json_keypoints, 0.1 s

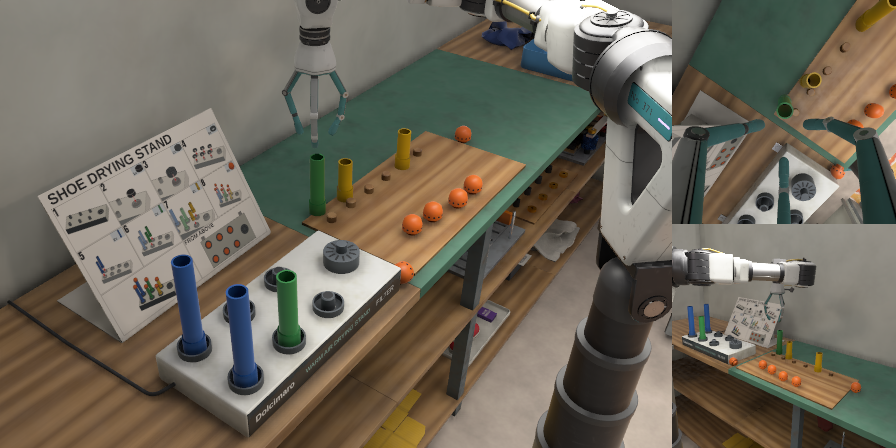R 462 -515 1044, 0 1 -100, -79 61 0, 62, tips 0 -37 199, 32 19 200, -33 19 199. Base. Camera 578 773 1742, -10 -80 -58, -99 12 1
{"arm": {"points": [461.4, -515.7, 1163.9, 494.3, -539.8, 1043.8, 429.0, -489.9, 1044.0], "thumb": [0.0, -37.4, 199.4], "index": [32.4, 18.7, 199.6], "middle": [-32.7, 18.7, 199.2]}, "base": [0.0, 0.0, 0.000]}

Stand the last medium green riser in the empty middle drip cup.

{"arm": {"points": [456.8, -540.1, 1129.3, 490.0, -565.0, 1009.3, 424.3, -514.8, 1009.2], "thumb": [0.0, -37.6, 199.4], "index": [32.7, 18.8, 199.7], "middle": [-33.1, 18.7, 199.2]}, "base": [0.0, -0.1, 0.000]}
